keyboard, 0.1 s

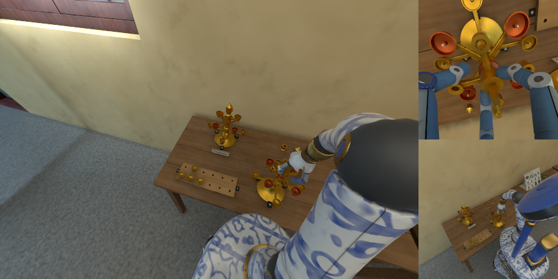R 347 600 304, -6 99 11, -50 -13 86, 39, tips 0 -37 147, 22 8 144, -20 7 144. Base. Camera 828, 0 78 63, 100 0 0

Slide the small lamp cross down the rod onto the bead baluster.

> f1 x1 index 15 3 7 middle -14 2 6
